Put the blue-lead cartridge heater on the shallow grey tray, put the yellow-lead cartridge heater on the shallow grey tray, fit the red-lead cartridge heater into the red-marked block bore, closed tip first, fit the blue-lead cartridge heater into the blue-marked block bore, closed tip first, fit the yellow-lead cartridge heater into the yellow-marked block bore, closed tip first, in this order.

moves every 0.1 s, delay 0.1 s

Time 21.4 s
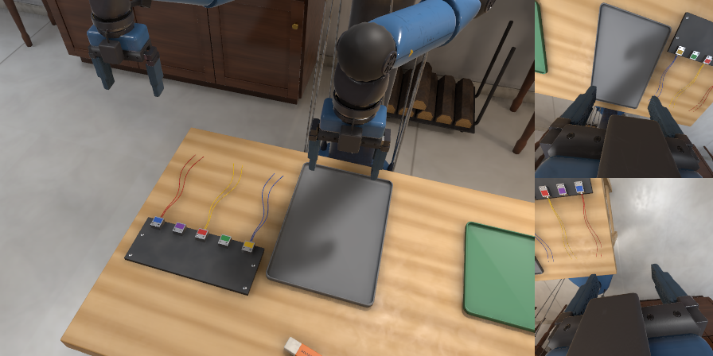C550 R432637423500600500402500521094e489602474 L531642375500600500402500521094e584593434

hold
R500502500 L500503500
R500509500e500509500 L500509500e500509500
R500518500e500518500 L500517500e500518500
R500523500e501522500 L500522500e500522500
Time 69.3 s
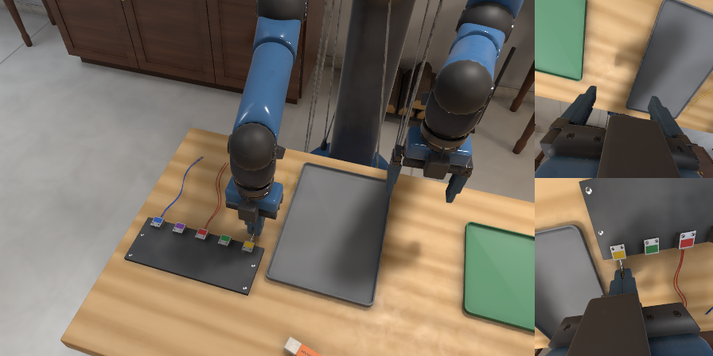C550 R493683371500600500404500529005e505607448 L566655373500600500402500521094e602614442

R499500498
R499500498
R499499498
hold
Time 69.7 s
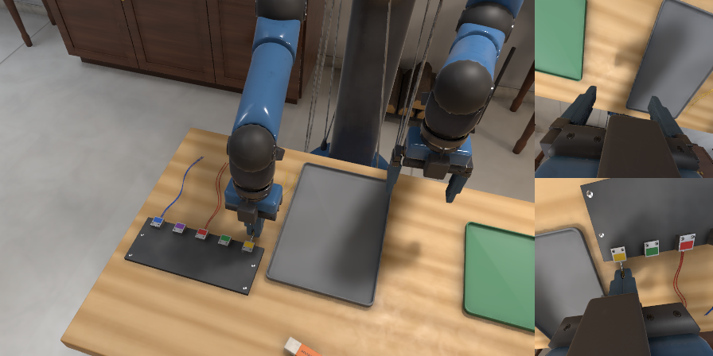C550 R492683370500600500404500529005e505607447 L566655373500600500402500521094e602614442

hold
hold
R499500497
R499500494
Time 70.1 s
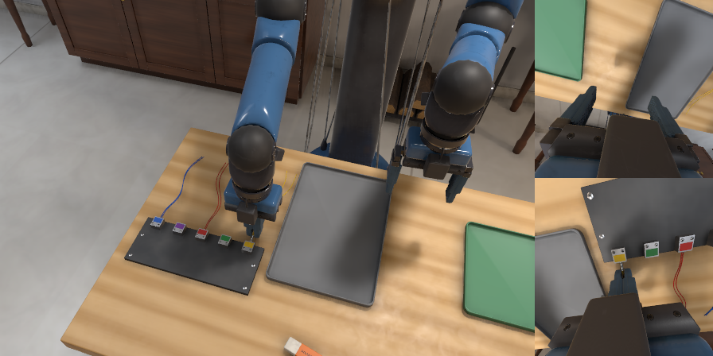C550 R492683370500600500404500529005e505607447 L566655373500600500402500521094e602614442

R498500493
R498500493
R498500494
R499500495
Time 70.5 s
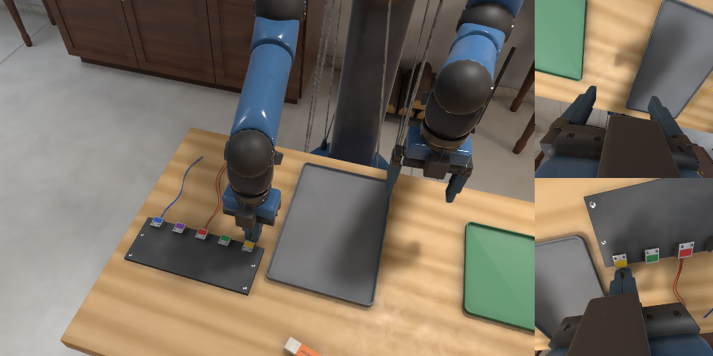C550 R491683367500600500404500529005e504604442 L566655373500600500402500521094e602614442

hold
hold
hold
R500500499
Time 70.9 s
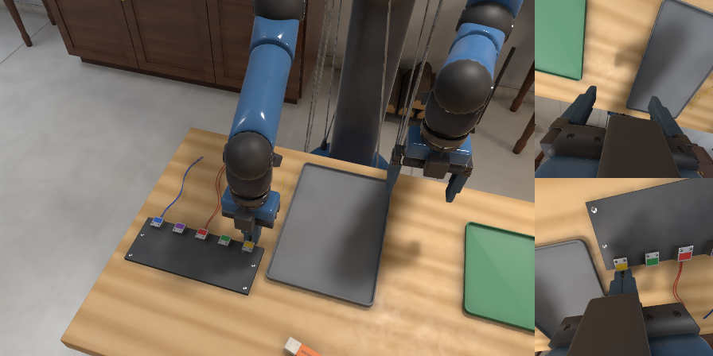C550 R491683366500600500404500529005e504603442 L566655373500600500402500521094e602614442

hold
hold
R500500499500500500515
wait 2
R500500499499500500500
hold
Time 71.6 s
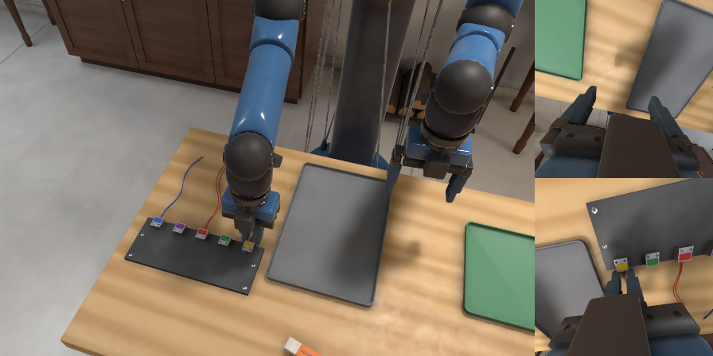C550 R492683366500600500404500529019e504603442 L566655373500600500402500521094e602614442

hold
hold
hold
R500492502
R501483505500500500540
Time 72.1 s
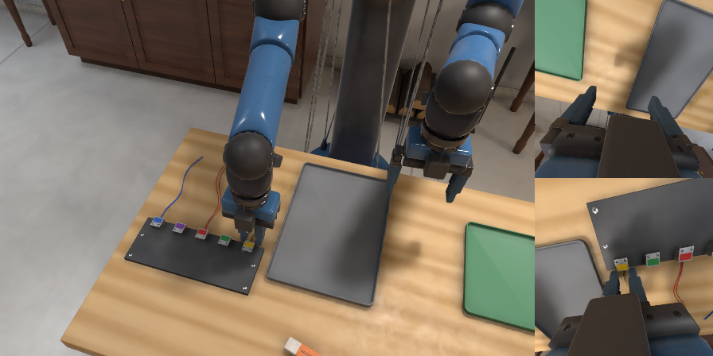C550 R491683366500600500404500529020e504604442 L566655373500600500402500521094e602614442

R503473509500500500540
R504465510500500500540
R503462510501500500540
R503465509501500500540
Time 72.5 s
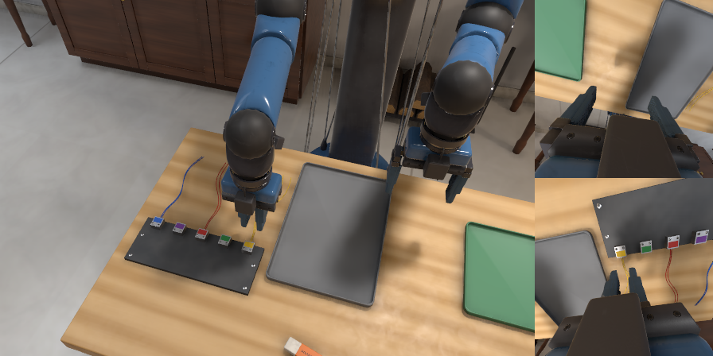C550 R492672369500600499404500529022e505608448 L566655373500600500402500521094e602614442

R502474506500500500540
R502484504500500500540
R501492502501500500529
hold
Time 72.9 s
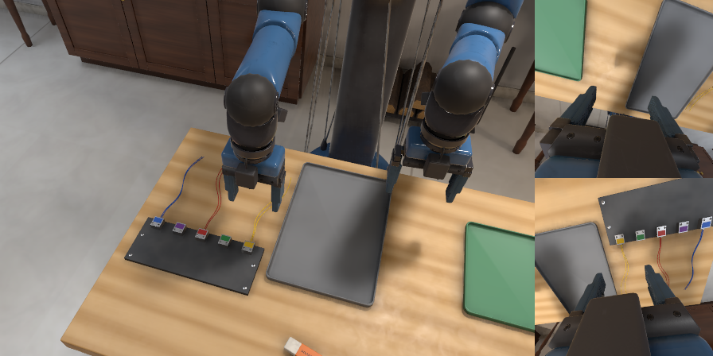C550 R493659372500600499404500529087e506609451 L566655373500600500402500521094e602614442

hold
hold
hold
hold
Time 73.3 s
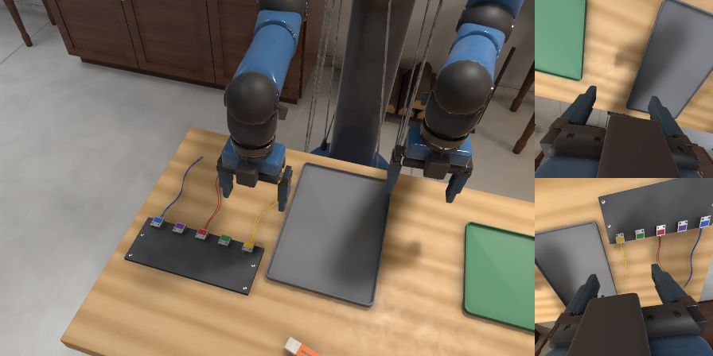C550 R493659372500600500404500529094e506609450 L566655373500600500402500521094e602614442

hold
hold
hold
hold
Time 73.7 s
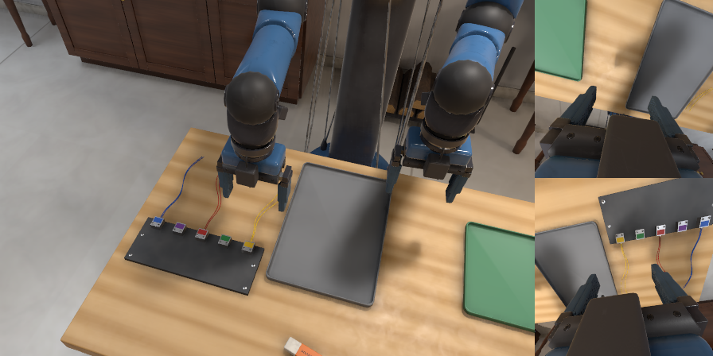C550 R493659372500600500404500529094e506609450 L566655373500600500402500521094e602614442

hold
hold
hold
hold
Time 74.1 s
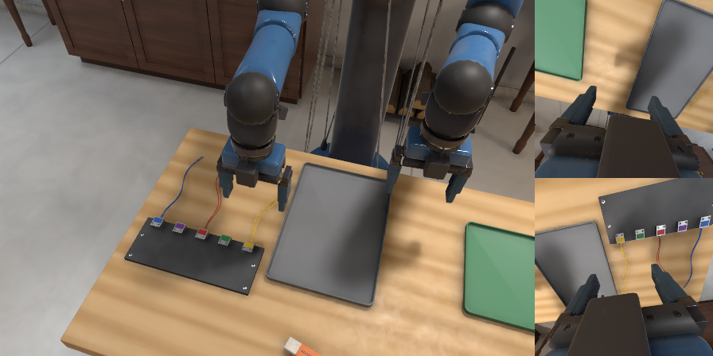C550 R493659372500600500404500529094e506609450 L566655373500600500402500521094e602614442

done
